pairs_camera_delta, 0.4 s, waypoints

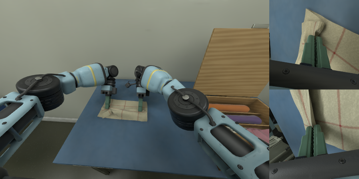R 31 111 504, -7 100 -2, 7 3 100, 2. L -159 100 525, -7 100 -5, 7 6 100, 2. Base. Head 5 42. Camera 449, 0 -74 -67

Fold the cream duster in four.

R: position x=+0 y=+1 z=+0 rotation rx=+0.0 ry=+0.1 rz=-0.1 grip=+2 | L: position x=-1 y=+1 z=+0 rotation rx=+0.1 ry=-0.1 rz=+0.1 grip=+2 | base forward=+0 left=+0 turn_left=+0.0 | head pan=-0.1 tilt=+0.0
